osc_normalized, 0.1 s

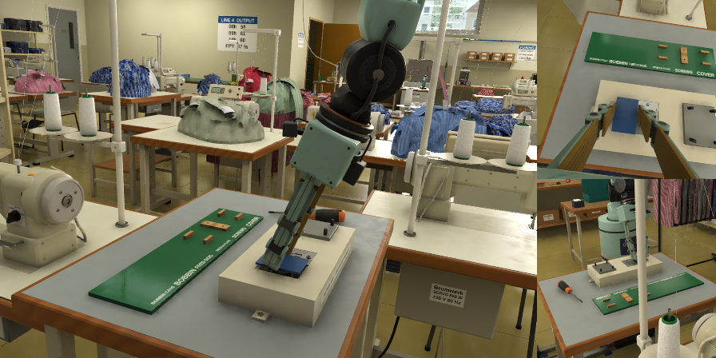R 604 -163 88, 36 0 -93, 0 -100 0, 54. Base. Camera 377 505 417, 35 -90 -28, -93 -38 5

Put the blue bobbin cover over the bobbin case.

[0.000, 0.000, 0.000, 0.000, 0.000, 0.000, 0.49, 0.000, 0.000, 0.000]
